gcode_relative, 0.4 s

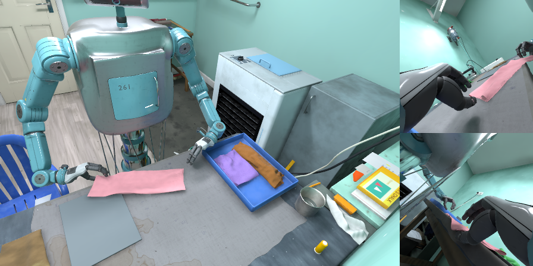R 222 -208 7, 36 76 -53, 23 48 85, 32, tips 15 23 124, 21 70 125, 4 71 125. L 353 152 50, 23 -69 -68, -45 55 -71, 24, tips 15 -27 124, 21 -66 125, 4 -66 125. Base. Camera 945 -253 814, -62 46 -64, 53 84 9

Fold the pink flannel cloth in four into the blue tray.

T1 G91 G1 X-7.7 Y-3.8 Z4.0 A0.0 B0.0 C0.0 S19.8
T1 M100 (thumb) 0.1 3.5 0.4
T1 M100 (index) 0.0 -5.4 0.0
T1 M100 (middle) 0.0 -5.7 0.0
T2 G91 G1 X0.0 Y0.0 Z0.0 A0.0 B0.0 C0.0 S24.6
